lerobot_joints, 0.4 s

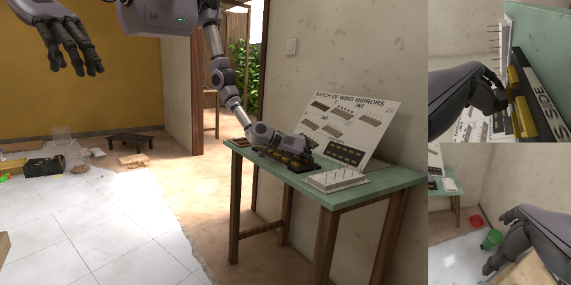R joints -24 96 92 -51 37 142, 454 -448 374, -8 16 -98, 93 37 -1, 96, tips 15 -12 123, 26 105 124, 5 106 125, -16 106 122, -40 102 103. L joints 14 1 33 -120 -37 79, 551 333 25, 26 81 -53, -96 18 -20, 10, tips 16 -30 124, 22 -64 125, 5 -45 63, -12 -42 56, -28 -40 51. Torso joints 630. Base. Camera 1013 -576 384, -72 63 -30, 66 75 1
{"right_j1.pos": -24.5, "right_j2.pos": 96.2, "right_j3.pos": 92.0, "right_j4.pos": -51.2, "right_j5.pos": 37.5, "right_j6.pos": 142.0, "right_grip.pos": 100, "right_thumb_x.pos": 15.0, "right_thumb_y.pos": -12.1, "right_thumb_z.pos": 123.1, "right_index_x.pos": 25.9, "right_index_y.pos": 105.4, "right_index_z.pos": 124.4, "right_middle_x.pos": 5.0, "right_middle_y.pos": 106.3, "right_middle_z.pos": 125.3, "right_ring_x.pos": -16.1, "right_ring_y.pos": 106.2, "right_ring_z.pos": 121.7, "right_little_x.pos": -39.7, "right_little_y.pos": 102.0, "right_little_z.pos": 103.2, "left_j1.pos": 14.5, "left_j2.pos": 1.2, "left_j3.pos": 32.9, "left_j4.pos": -120.0, "left_j5.pos": -37.3, "left_j6.pos": 78.9, "left_grip.pos": 10, "left_thumb_x.pos": 15.8, "left_thumb_y.pos": -29.6, "left_thumb_z.pos": 124.1, "left_index_x.pos": 22.0, "left_index_y.pos": -64.1, "left_index_z.pos": 125.0, "left_middle_x.pos": 5.0, "left_middle_y.pos": -44.6, "left_middle_z.pos": 62.6, "left_ring_x.pos": -11.7, "left_ring_y.pos": -42.5, "left_ring_z.pos": 55.9, "left_little_x.pos": -27.8, "left_little_y.pos": -40.4, "left_little_z.pos": 51.2, "t1.pos": 630.3, "forward.pos": 0.0, "left.pos": 0.0, "turn_left.pos": 0.0}

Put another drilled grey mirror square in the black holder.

{"right_j1.pos": -24.4, "right_j2.pos": 96.1, "right_j3.pos": 91.9, "right_j4.pos": -51.3, "right_j5.pos": 37.5, "right_j6.pos": 142.0, "right_grip.pos": 100, "right_thumb_x.pos": 15.0, "right_thumb_y.pos": -12.0, "right_thumb_z.pos": 123.1, "right_index_x.pos": 25.9, "right_index_y.pos": 105.4, "right_index_z.pos": 124.5, "right_middle_x.pos": 5.0, "right_middle_y.pos": 106.3, "right_middle_z.pos": 125.3, "right_ring_x.pos": -16.1, "right_ring_y.pos": 106.2, "right_ring_z.pos": 121.8, "right_little_x.pos": -39.7, "right_little_y.pos": 102.0, "right_little_z.pos": 103.2, "left_j1.pos": 14.7, "left_j2.pos": 1.1, "left_j3.pos": 32.3, "left_j4.pos": -120.4, "left_j5.pos": -37.5, "left_j6.pos": 79.5, "left_grip.pos": 0, "left_thumb_x.pos": 18.6, "left_thumb_y.pos": -40.7, "left_thumb_z.pos": 121.0, "left_index_x.pos": 21.1, "left_index_y.pos": -54.6, "left_index_z.pos": 122.0, "left_middle_x.pos": 5.0, "left_middle_y.pos": -44.6, "left_middle_z.pos": 62.6, "left_ring_x.pos": -11.6, "left_ring_y.pos": -42.5, "left_ring_z.pos": 55.8, "left_little_x.pos": -27.5, "left_little_y.pos": -40.1, "left_little_z.pos": 51.2, "t1.pos": 630.2, "forward.pos": 0.0, "left.pos": -0.1, "turn_left.pos": 0.0}
